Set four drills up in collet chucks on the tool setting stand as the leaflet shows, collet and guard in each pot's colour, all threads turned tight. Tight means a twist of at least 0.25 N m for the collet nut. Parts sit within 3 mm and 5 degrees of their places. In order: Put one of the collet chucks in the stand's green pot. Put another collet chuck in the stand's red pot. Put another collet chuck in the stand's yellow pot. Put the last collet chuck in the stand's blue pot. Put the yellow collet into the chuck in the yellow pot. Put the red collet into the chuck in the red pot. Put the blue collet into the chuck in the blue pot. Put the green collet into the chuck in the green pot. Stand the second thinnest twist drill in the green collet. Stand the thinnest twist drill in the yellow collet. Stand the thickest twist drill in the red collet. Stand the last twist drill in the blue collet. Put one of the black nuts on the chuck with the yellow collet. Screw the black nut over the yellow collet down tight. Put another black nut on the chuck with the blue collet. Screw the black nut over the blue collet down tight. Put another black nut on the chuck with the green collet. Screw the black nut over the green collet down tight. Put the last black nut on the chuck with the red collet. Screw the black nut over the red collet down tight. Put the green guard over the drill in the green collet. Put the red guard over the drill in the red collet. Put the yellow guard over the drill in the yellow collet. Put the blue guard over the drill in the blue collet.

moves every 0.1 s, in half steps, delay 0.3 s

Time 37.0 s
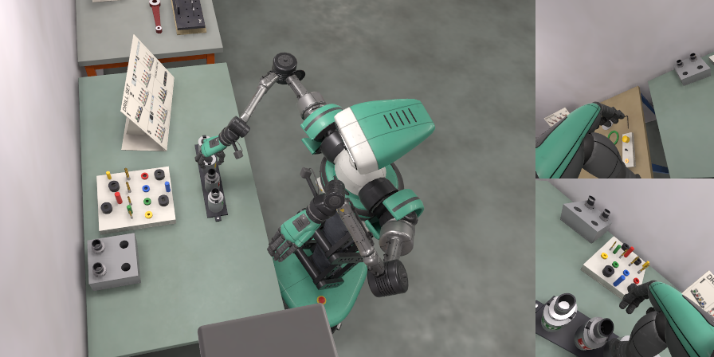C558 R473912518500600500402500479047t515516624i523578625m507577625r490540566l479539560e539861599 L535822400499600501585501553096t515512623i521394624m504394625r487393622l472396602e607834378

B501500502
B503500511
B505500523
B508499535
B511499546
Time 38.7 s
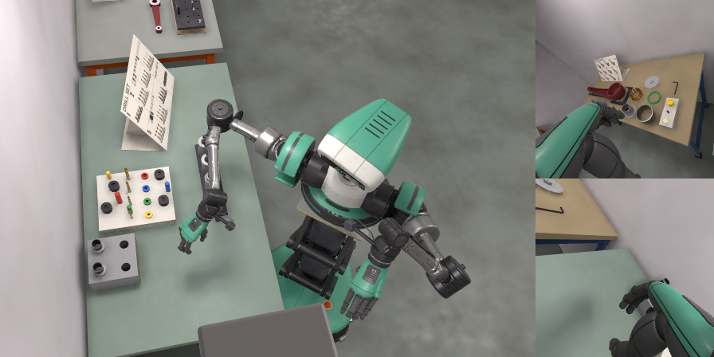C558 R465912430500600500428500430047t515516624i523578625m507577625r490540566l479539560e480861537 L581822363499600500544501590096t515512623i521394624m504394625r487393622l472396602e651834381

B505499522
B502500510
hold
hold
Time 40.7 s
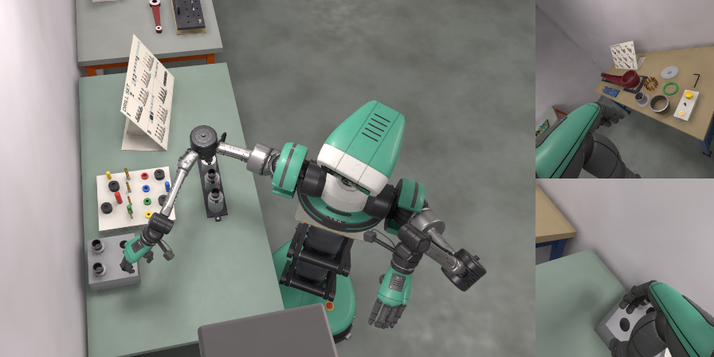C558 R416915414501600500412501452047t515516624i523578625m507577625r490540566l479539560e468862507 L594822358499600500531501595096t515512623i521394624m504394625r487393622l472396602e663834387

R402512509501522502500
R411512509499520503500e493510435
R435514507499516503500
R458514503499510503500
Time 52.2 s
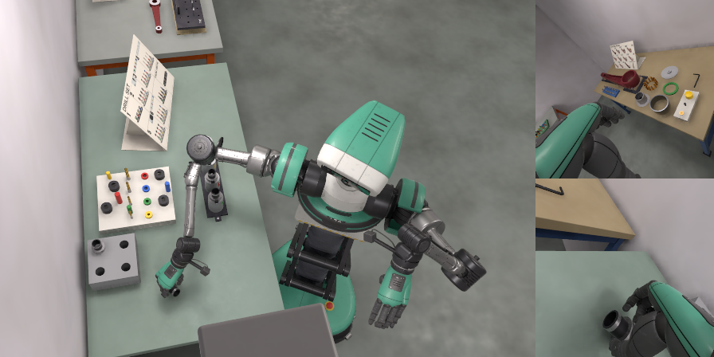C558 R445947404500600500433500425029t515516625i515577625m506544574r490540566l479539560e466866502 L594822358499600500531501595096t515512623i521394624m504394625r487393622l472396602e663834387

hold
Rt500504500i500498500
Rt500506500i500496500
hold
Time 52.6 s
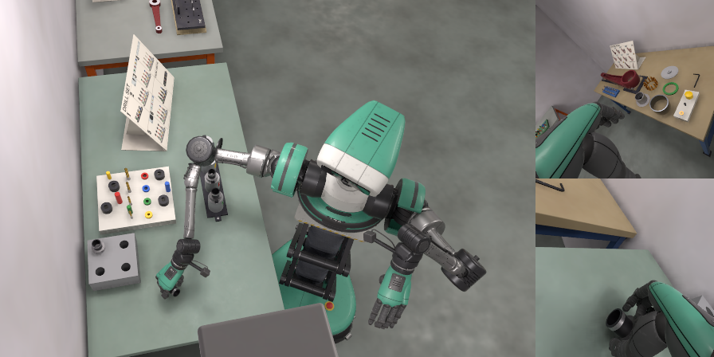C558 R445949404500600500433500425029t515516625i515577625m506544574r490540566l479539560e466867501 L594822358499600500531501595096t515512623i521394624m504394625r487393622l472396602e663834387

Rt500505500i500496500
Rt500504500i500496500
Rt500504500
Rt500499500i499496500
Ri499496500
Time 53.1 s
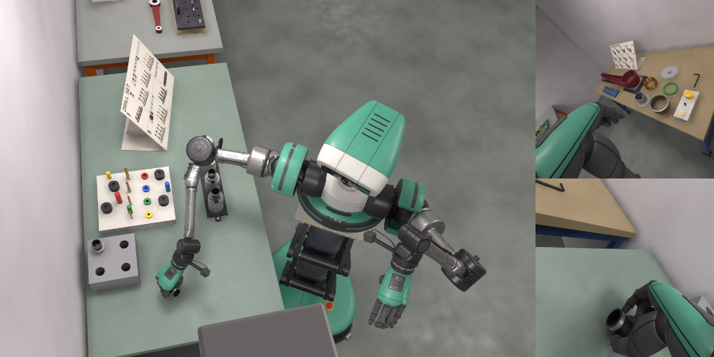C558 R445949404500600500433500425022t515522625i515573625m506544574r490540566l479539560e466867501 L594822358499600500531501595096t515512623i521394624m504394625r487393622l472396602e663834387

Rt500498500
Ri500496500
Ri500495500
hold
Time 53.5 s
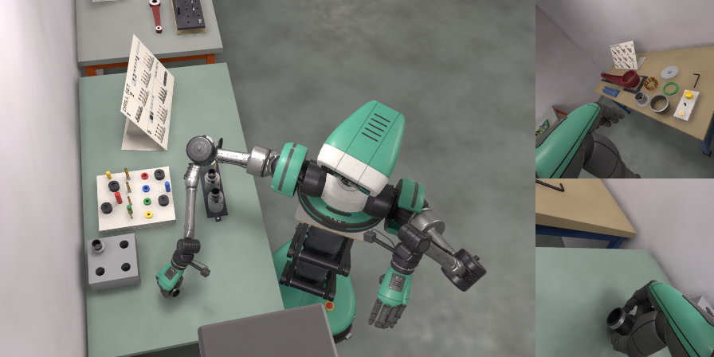C558 R445949404500600500433500425019t515523625i515569625m506543574r490540566l479539560e466866501 L594822358499600500531501595096t515512623i521394624m504394625r487393622l472396602e663834387

Rt501506499i501496499r500500499
Rt501518496i502486496m500500498r500500497l500501498
Rt502528492i504477491m500500497l501500497
Rt502529490i504474489r500500497
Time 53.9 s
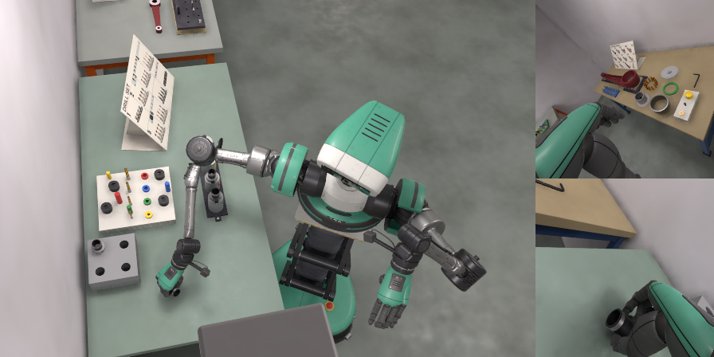C558 R445949404500600500433500425018t515522625i515566626m506543574r490540566l479539560e466866501 L594822358499600500531501595096t515512623i521394624m504394625r487393622l472396602e663834387

Rt503529490i505472489m500500497r500500497l501500497
Ri505473489m500500497r500500497
Rm500500497r500500497l500500498
Rm500500497r500500497l500500498
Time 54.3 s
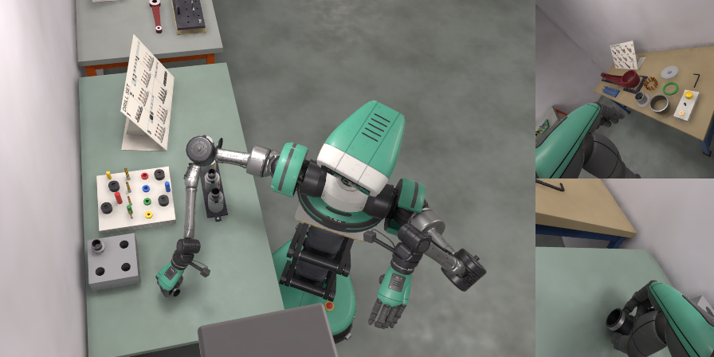C558 R445949404500600500433500425015t515525624i515565625m506544571r490540563l479539557e466867501 L594822358499600500531501595096t515512623i521394624m504394625r487393622l472396602e663834387

hold
R500498500m500500497r500501497l500501498
R497486504
R492472507m500500497l500501498
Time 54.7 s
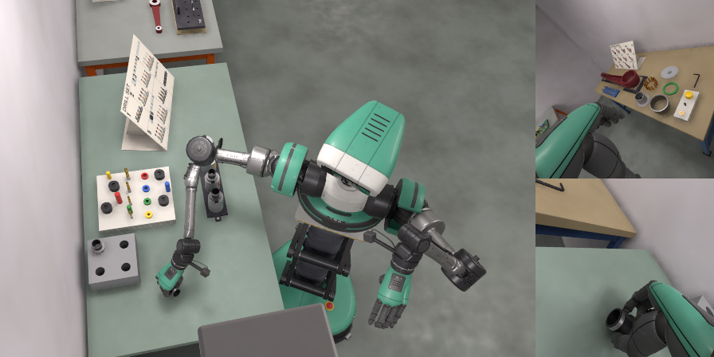C558 R445949404500600500433500425014t515526624i516565625m506544568r490540560l479539554e466867501 L594822358499600500531501595096t515512623i521394624m504394625r487393622l472396602e663834387

R490464510
R488462511m500501498r499501499l500501499
R486466512
R486470515
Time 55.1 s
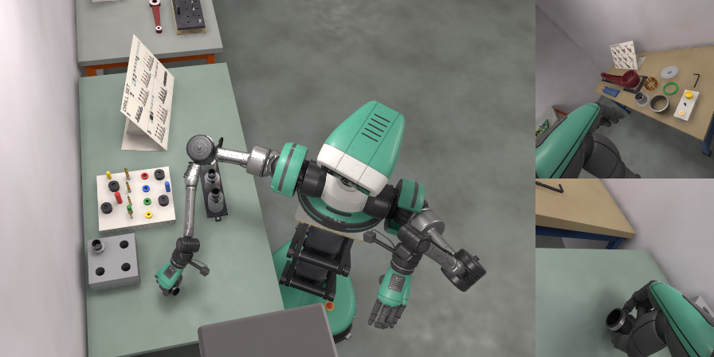C558 R444947405500600500433500425014t515526624i517565625m506544565r490541557l479540552e466866503 L594822358499600500531501595096t515512623i521394624m504394625r487393622l472396602e663834387

R482472517t504528490r500502499l500501500
R480472518
R481476520
R480478521
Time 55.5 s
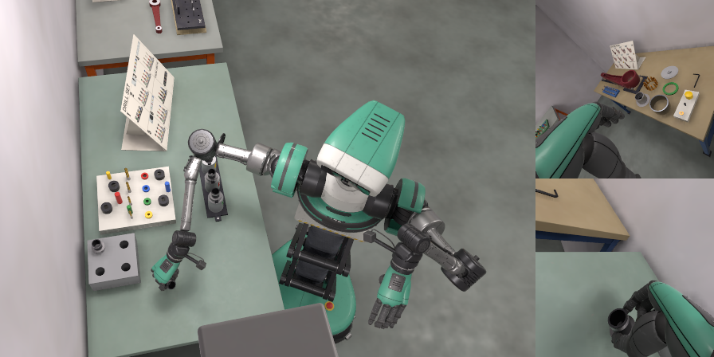C558 R441940408500600499434500425015t515526624i517565625m506545563r490542556l478541551e467863507 L594822358499600500531501595096t515512623i521394624m504394625r487393622l472396602e663834387

R477480520e505500518
R477482520
R478486522
R475490525
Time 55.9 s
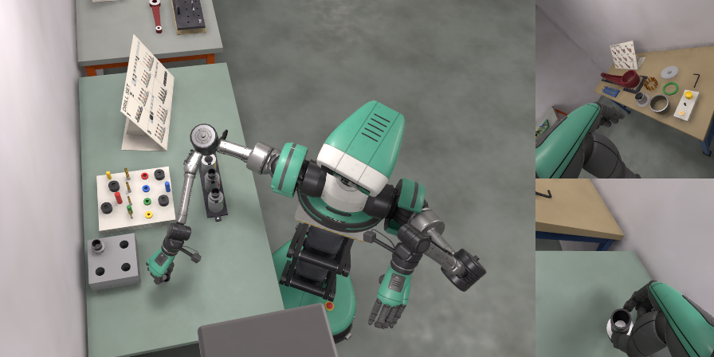C558 R436935412500600500433500425015t516526624i517565625m506545563r490543556l478542551e469861511 L594822358499600500531501595096t515512623i521394624m504394625r487393622l472396602e663834387

R475492525
R476492523
R486488512
R496484505
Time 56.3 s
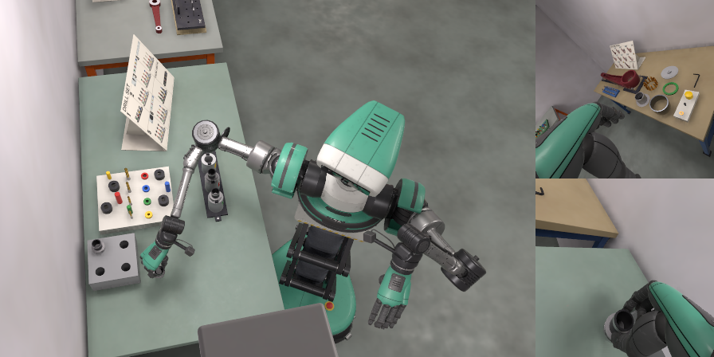C558 R431933417500600499434500425015t516526624i517565625m506545563r490543556l478542551e470861514 L594822358499600500531501595096t515512623i521394624m504394625r487393622l472396602e663834387

R503480501
R503478501
R500480500
R500482500
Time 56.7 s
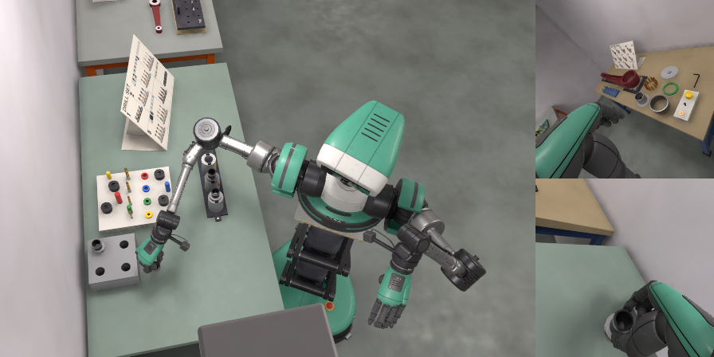C558 R427931420500600499434500425015t516526624i517565625m506545563r490543556l478542551e471860516 L594822358499600500531501595096t515512623i521394624m504394625r487393622l472396602e663834387

hold
hold
hold
hold
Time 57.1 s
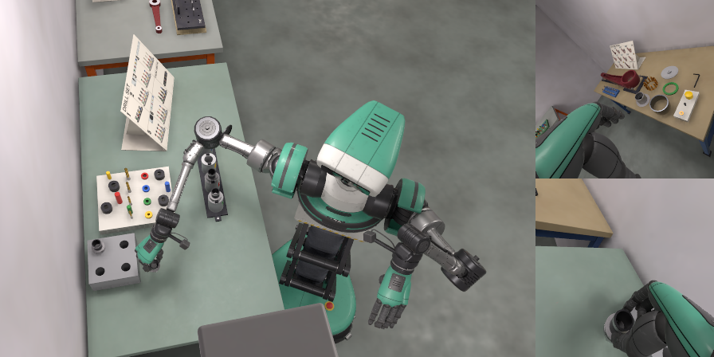C558 R427928420500600499433499425015t516526624i517565625m506545563r490543556l478542551e471859517 L594822358499600500531501595096t515512623i521394624m504394625r487393622l472396602e663834387

R506480499
R516464496502496499500
R537454488502492499500
R560450480501488502500
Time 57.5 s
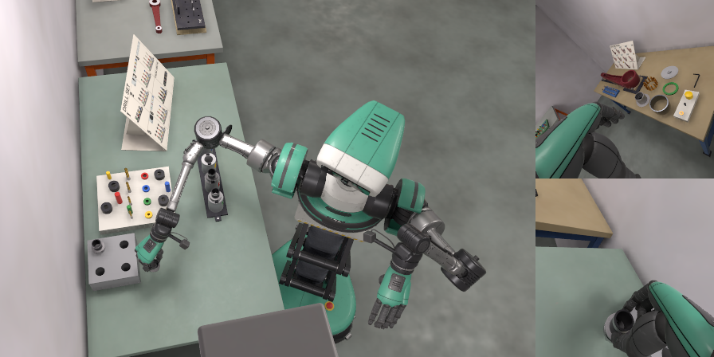C558 R428928420500600500433500425015t516526624i517565625m506545563r490543556l478542551e471859517 L594822358499600500531501595096t515512623i521394624m504394625r487393622l472396602e663834387

R575448474500486500500e503500505
R581452473500484500500e501504502
R586456473500484500500e498506497
R587456472500484500500
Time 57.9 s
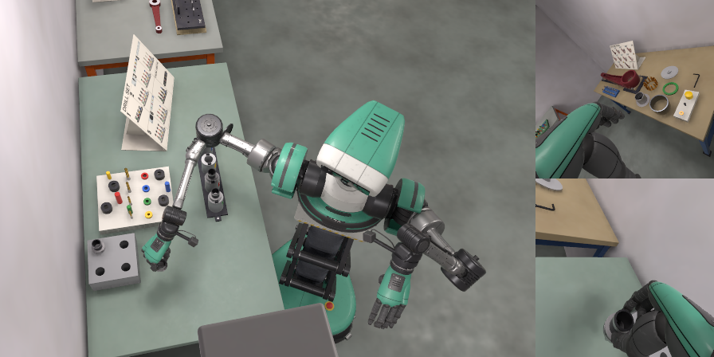C558 R437918416500600500439500421015t516526624i517565625m506545563r490543556l478542551e472858518 L594822358499600500531501595096t515512623i521394624m504394625r487393622l472396602e663834387

R587458472500484500500
R587460472502484499500
R587460472501484497500
R587460472499484498500
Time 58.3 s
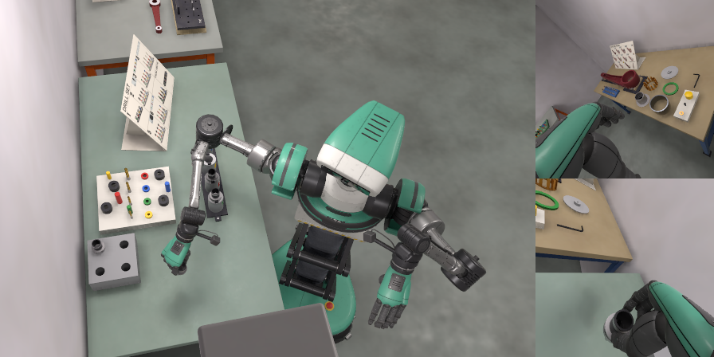C558 R456909411499600500449500414015t516526624i517565625m506545563r490543556l478542551e472859518 L594822358499600500531501595096t515512623i521394624m504394625r487393622l472396602e663834387

R586460470500484500500
R586460470500486500500
R579464474500486500500
R568468478502488499500
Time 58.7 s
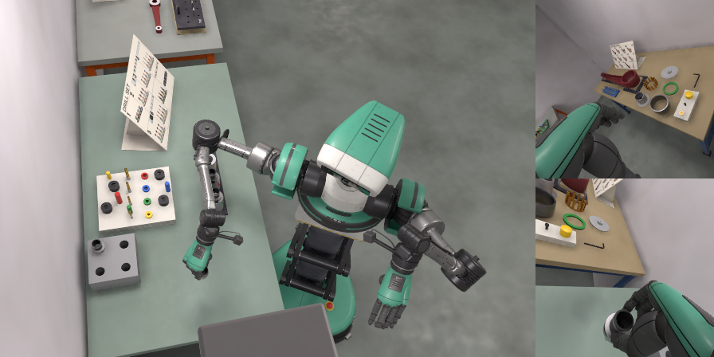C558 R475901404499600500459500409015t516526624i517565625m506545563r490543556l478542551e470860512 L594822358499600500531501595096t515512623i521394624m504394625r487393622l472396602e663834387

R551476485502490499500
R535482489499494498500
R519490494
R506494499500498500500
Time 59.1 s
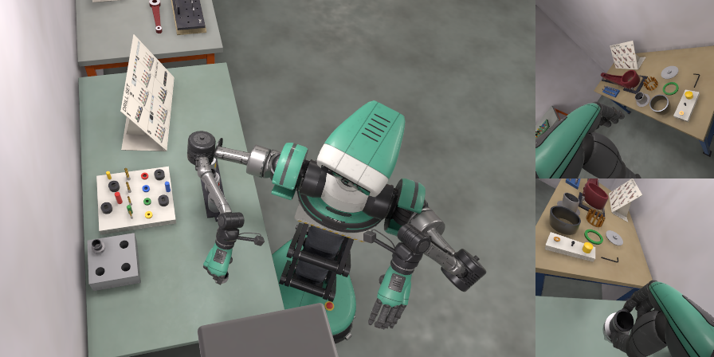C558 R491894399499600501468500405015t516526624i517565625m506545563r490543556l478542551e466862501 L594822358499600500531501595096t515512623i521394624m504394625r487393622l472396602e663834387

Rt504528490
hold
hold
B497498498
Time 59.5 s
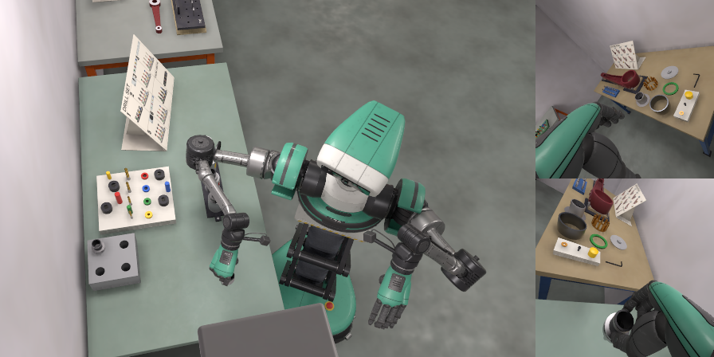C558 R494893398500600500471500404015t516526624i517565625m506545563r490543556l478542551e465862497 L594822358499600500531501595096t515512623i521394624m504394625r487393622l472396602e663834387

B491495495
B485492491
B479489488
B473485484
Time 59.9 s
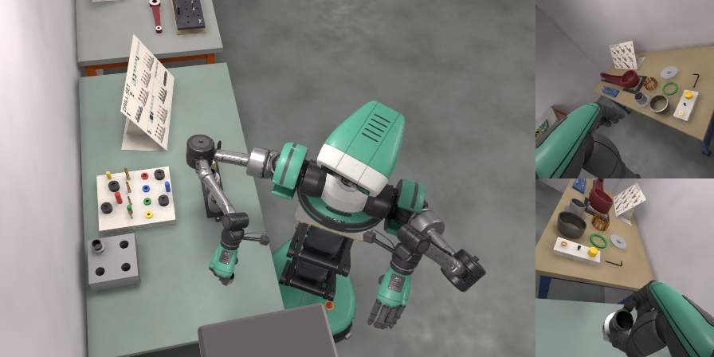C558 R494893399500600501470501405015t518526624i517565625m506545563r490543556l478542551e465862498 L593823358499600500532500595096t515512623i521394624m504394625r487393622l472396602e663834387

R501494506 B468482481
Rt500528490 B464480478
B460479476
B456477474
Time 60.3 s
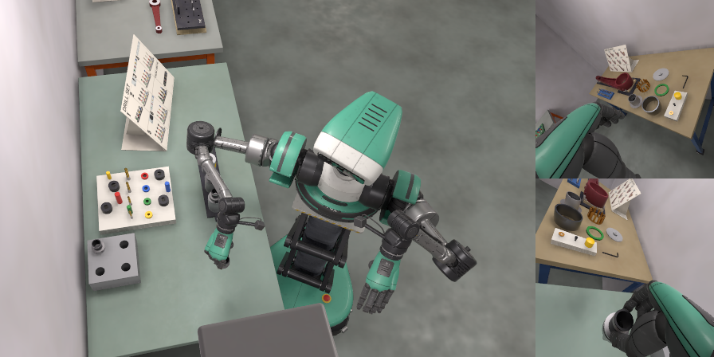C558 R489893415500600501466500406015t518526624i517565625m506545563r490543556l478542551e464862513 L587822370499600500536500593096t515512623i521394624m504394625r487393622l472396602e658834394

B453475472
B451474471
B450473471
B450473471
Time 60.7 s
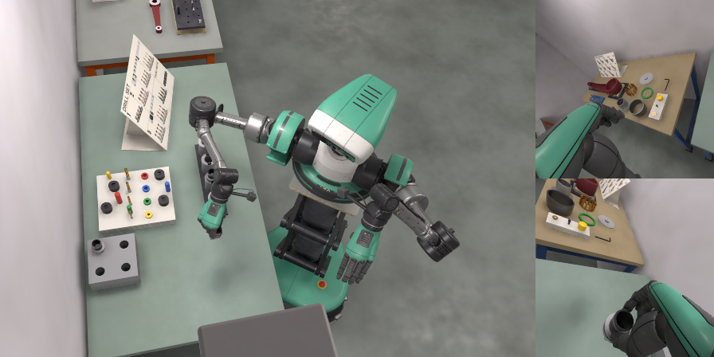C558 R481893443500600501459501409015t517526624i517565625m506545563r490543556l478542551e464862541 L575823391499600500543500590096t515512623i521394624m504394625r487393622l472396602e649834409

B451474471
B452475471
B454475473
B457477475
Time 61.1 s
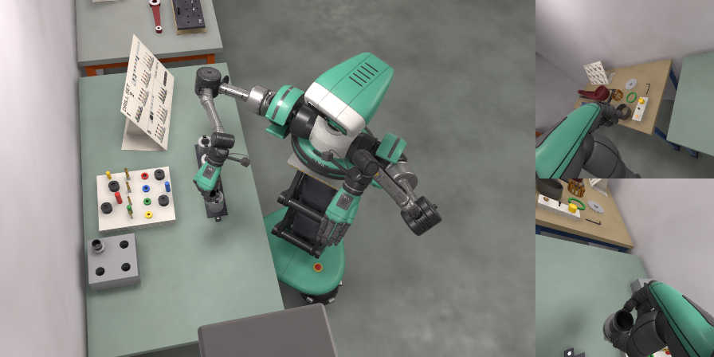C558 R475893478500600500451500413015t517526624i517565625m506545563r490543556l478542551e467862577 L564822418499600500551501586096t515512623i521394624m504394625r487393622l472396602e639834429

B461479477
B465481479
B470483482
B476486485
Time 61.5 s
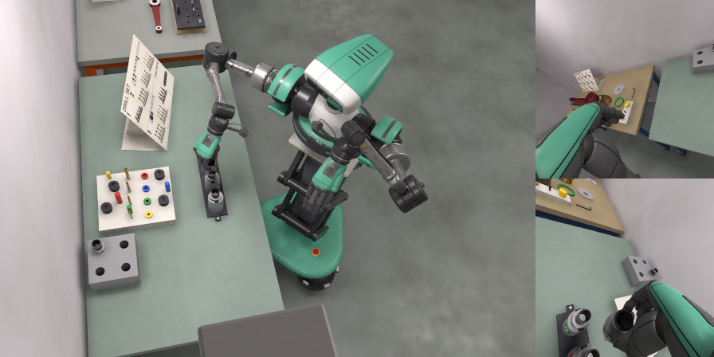C558 R472893510500600500444500417015t517526624i517565625m506545563r490543556l478542551e472862609 L556822443499600500557501582096t515512623i521394624m504394625r487393622l472396602e631834448

B481490489
B487493492
B494496496
hold
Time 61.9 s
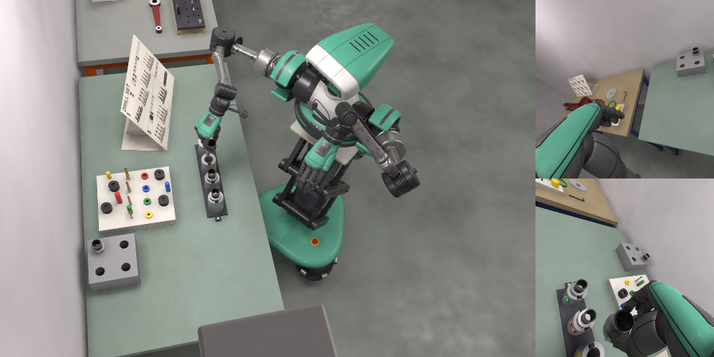C558 R472893530500600500440500420015t517526624i517565625m506545563r490543556l478542551e477862631 L552822459499600500561501579096t515512623i521394624m504394625r487393622l472396602e627834460

hold
hold
hold
hold
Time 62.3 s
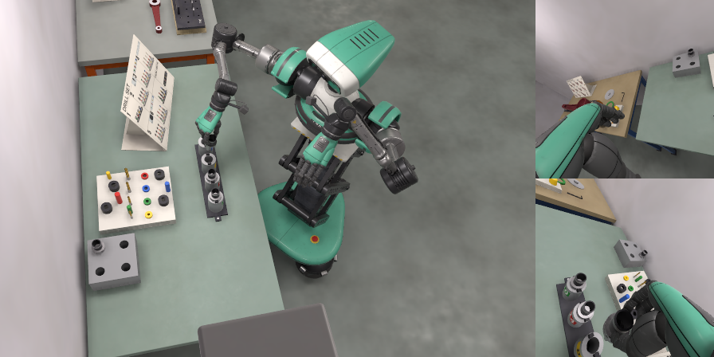C558 R472893533500600500439500421015t517526624i517565625m506545563r490543556l478542551e479862636 L551822461499600500562501578096t515512623i521394624m504394625r487393622l472396602e626834464

R507512508
R509530508
R511546508
R510552506
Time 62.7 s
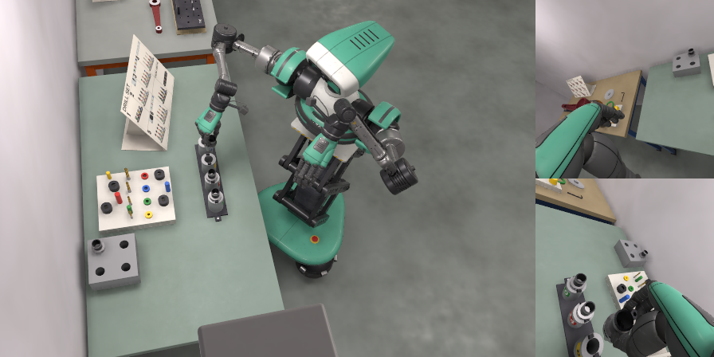C558 R472893533500600500439500420015t517526624i517565625m506545563r490543556l478542551e479862636 L551822461499600500562501578096t515512623i521394624m504394625r487393622l472396602e626834464

R505544504
R502530503498498501500
R501514502
R501502502500500500500
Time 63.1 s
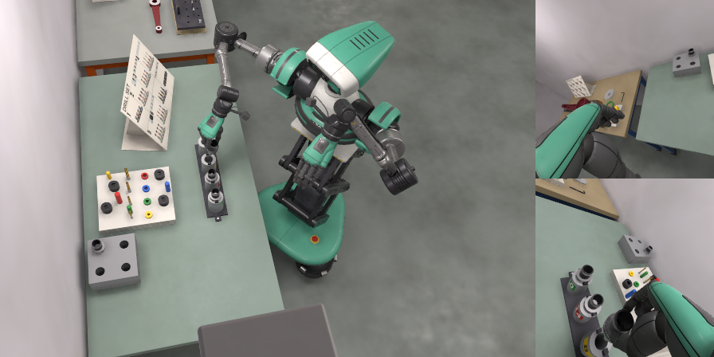C558 R474904535500600501439501420015t517526624i517565625m506545563r490543556l478542551e481862639 L551822461499600500562501578096t515512623i521394624m504394625r487393622l472396602e626834464

hold
hold
R492498507494500494500
R483500514490500487500
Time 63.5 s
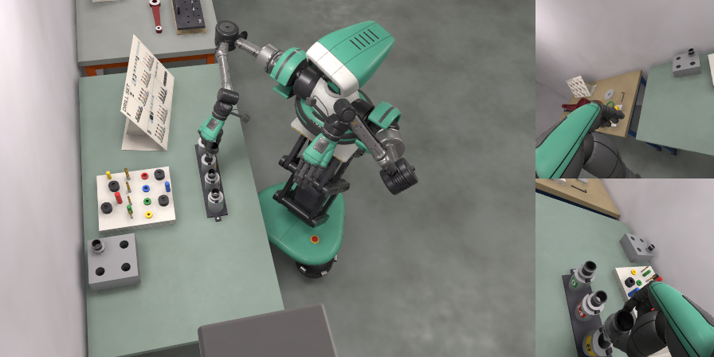C558 R474907535500600500440500420015t517526624i517565625m506545563r490543556l478542551e481863640 L551822461499600500562501578096t515512623i521394624m504394625r487393622l472396602e626834464

R479502516488500484500
R479500516486500483500
R479500516486500483500
R481502515488500486500
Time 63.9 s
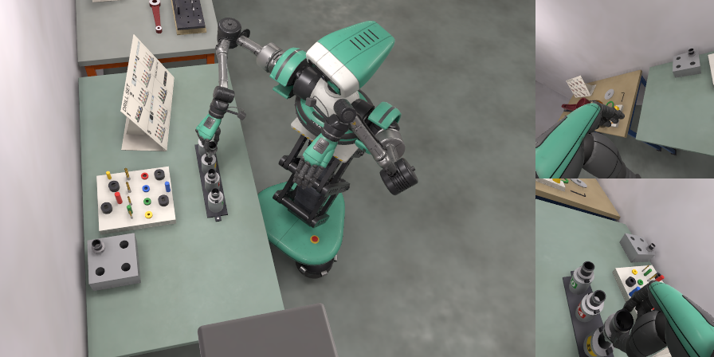C558 R472908536506600495440500420015t517526624i517565625m506545563r490543556l478542551e484861644 L551822461499600500562501578096t515512623i521394624m504394625r487393622l472396602e626834464

R487508510493500492500
R497514504498500497500
R501520502
R500524500
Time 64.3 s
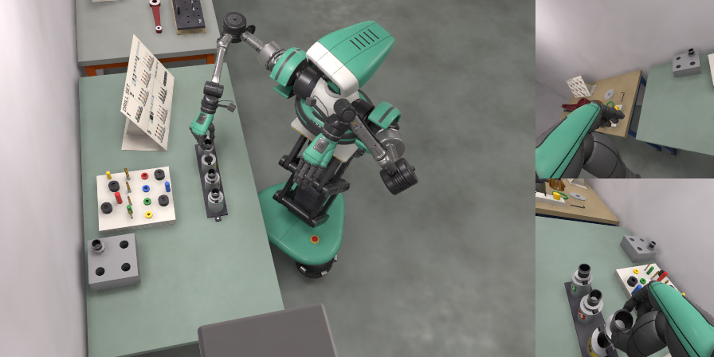C558 R468909539517597486440499420015t516526624i517565625m506545563r490543556l478542551e489859649 L551822461499600500562501578096t515512623i521394624m504394625r487393622l472396602e626834464

R500528500
R503532501
R503532501
R500530500
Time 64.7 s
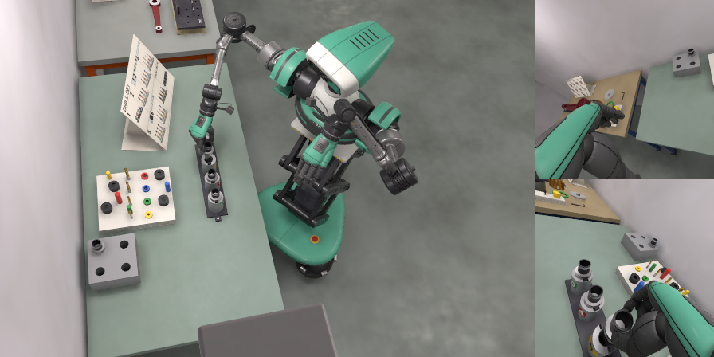C558 R467914539519597486440500420015t516526624i517565625m506545563r490543556l478542551e489859650 L551822461499600500562501578096t515512623i521394624m504394625r487393622l472396602e626834464

R500526500t504528490
R500520500
R501514502
R501512502
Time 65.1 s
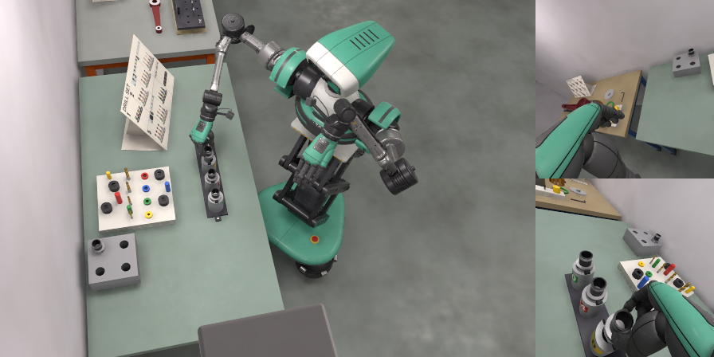C558 R467922539519597486440500420015t516526624i517565625m506545563r490543556l478542551e488860649 L551822461499600500562501578096t515512623i521394624m504394625r487393622l472396602e626834464

R500508500
R500508500
R501506502
R501506502
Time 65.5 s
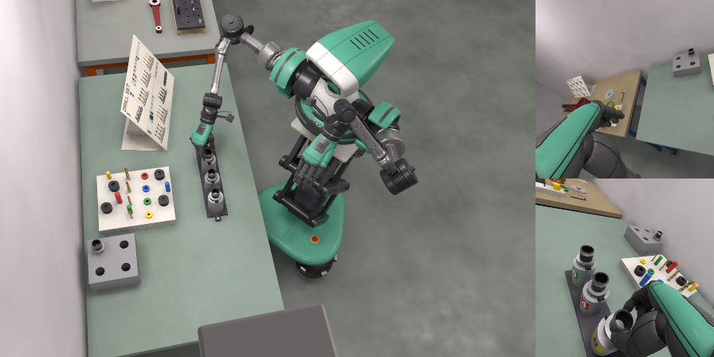C558 R467926539519597486440500420015t517526624i517565625m506545563r490543556l478542551e487860648 L551822461499600500562501578096t515512623i521394624m504394625r487393622l472396602e626834464

hold
hold
hold
R500500500t501515497i501486496
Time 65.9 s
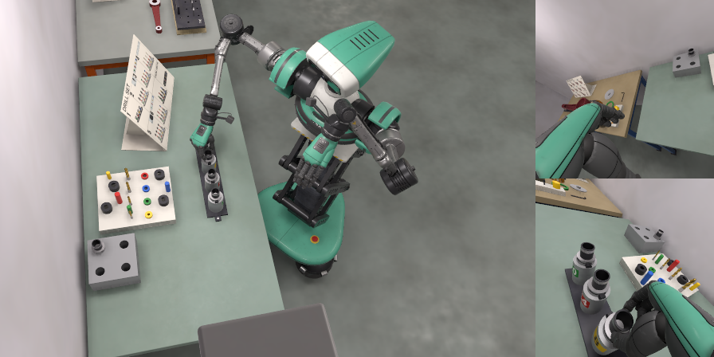C558 R468928539519597486440500420015t517525624i517565625m506545563r490543556l478542551e487860648 L551822461499600500562501578096t515512623i521394624m504394625r487393622l472396602e626834464

Rt500501500i500499500
Rt500499500i500501500
Rt500499500i500502500
Rt500499500i500502500
Rt500498500i500503500
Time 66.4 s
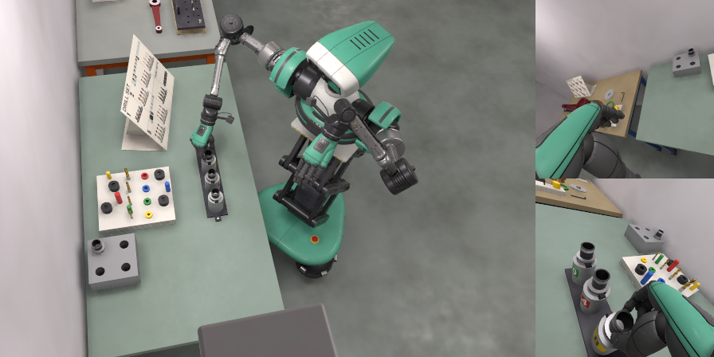C558 R468928539518597486440500420016t517524625i516565625m506545563r490543556l478542551e487860648 L552822461499600500562501578096t515512623i521394624m504394625r487393622l472396602e626834464

Rt500493499i500508500m500499504r500498503l501498502
Rt499492499i499509500m500498507r500499503l500499503
Ri499508500m500499508r500498506l501498505
Rt499498500m500500506r500499504l500500504
Rm500501504l500499502
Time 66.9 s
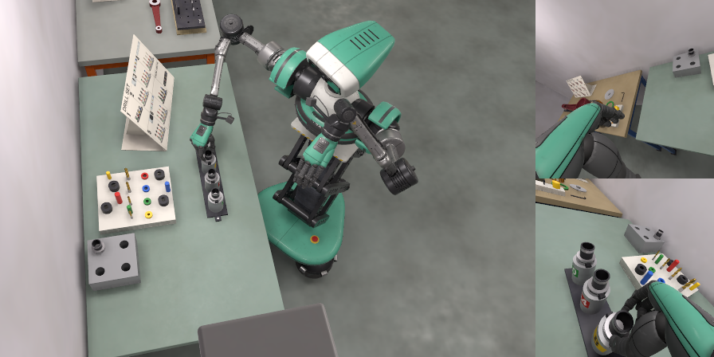C558 R468928539518597486440500420025t517519624i516572626m506544565r490542557l478541552e487860648 L552822461499600500562501578096t515512623i521394624m504394625r487393622l472396602e626834464

Rm500500503r500500502l500500502
R502490499502500503500m500500502r500500502
R502476499508500509500r500500502
R502462499512500516500r500500502l500500502
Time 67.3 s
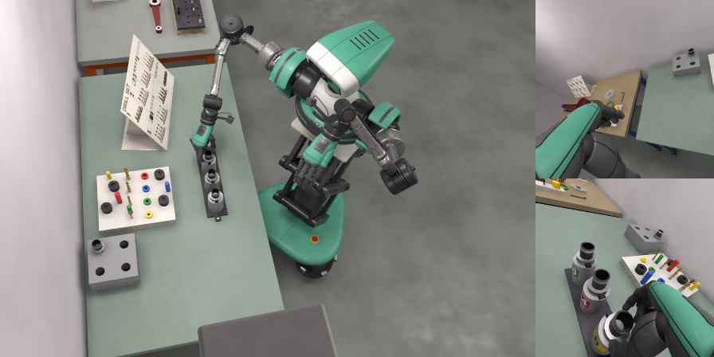C558 R468928539519597486440500420031t516515624i516578625m506544573r490541562l478540556e487860648 L552822461499600500562501578096t515512623i521394624m504394625r487393622l472396602e626834464

R503452496513500518500r500500502
R503454496513500515500
R503464498513500515500r500499501l501499501
R502476499510500513500
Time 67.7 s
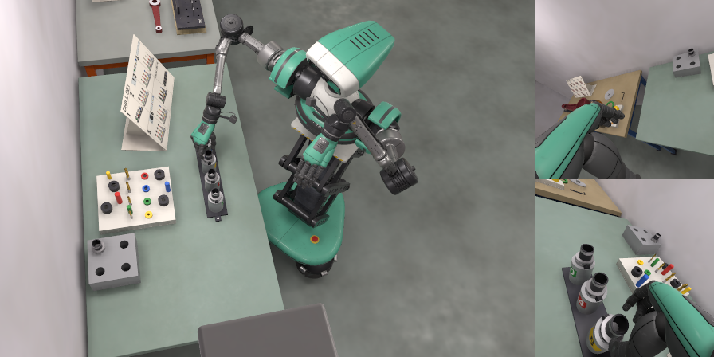C558 R468922539510599492440499420031t515515624i516578625m506543574r490541565l478540559e487860647 L551822461499600500562501578096t515512623i521394624m504394625r487393622l472396602e626834464

hold
R500498500
hold
hold
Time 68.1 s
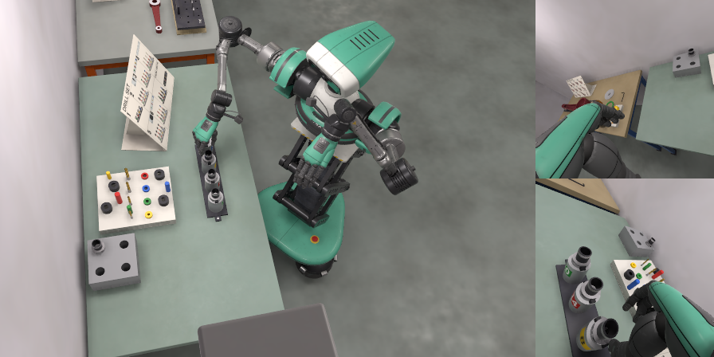C558 R468916539500600499440499420031t515515624i516578625m506543574r490540566l479539560e485861645 L552822461499600500562501578096t515512623i521394624m504394625r487393622l472396602e626834464

Rt500499500i500502500m500500501
Rt499494501i501508501m500501511
Rt499484501i504514501m499515535
Rt500477499i505522499m499537546
Rt500479498i506520498m500557538
Ri505513498m501543518
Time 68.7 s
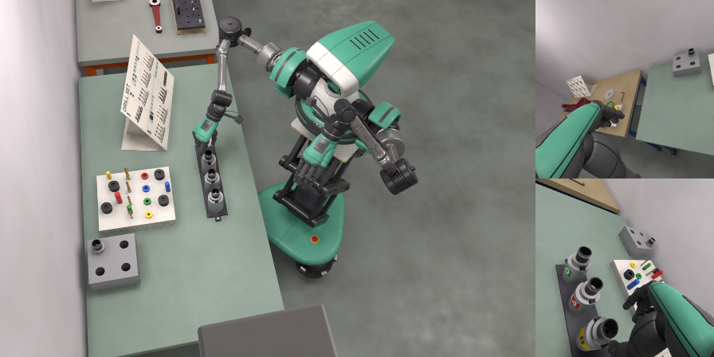C558 R468916539500600499440500420037t515512625i516583626m506543581r490540566l479539560e485861645 L552822461499600500562501578096t515512623i521394624m504394625r487393622l472396602e626834464

Rm501527502
Rm501512499
hold
hold
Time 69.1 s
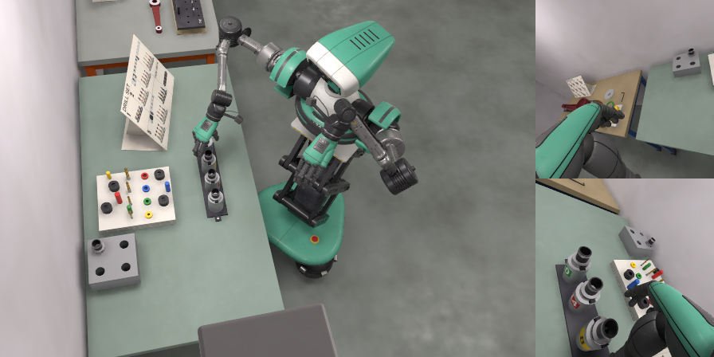C558 R468916539500600499440500420096t515488623i523606624m506597627r490540566l479539560e485861645 L552822461499600500562501578096t515512623i521394624m504394625r487393622l472396602e626834464

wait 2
B501501501
B505502503
B510505507
B516508511
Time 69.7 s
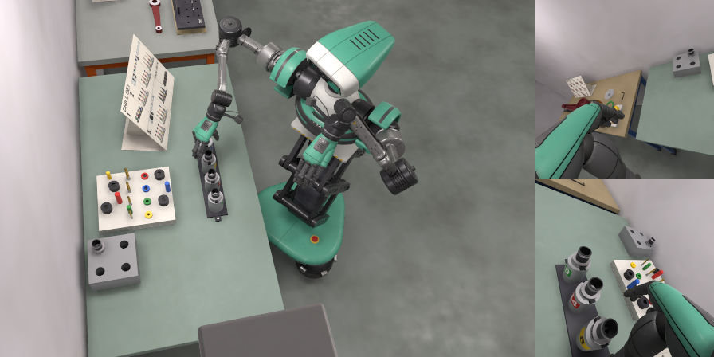C558 R468916539500600499440500420096t515488623i524605625m506606626r490540566l479539560e485861645 L552822461499600500562501578096t515512623i521394624m504394625r487393622l472396602e626834464

B521510515
B526512519
B530515522
B533517524
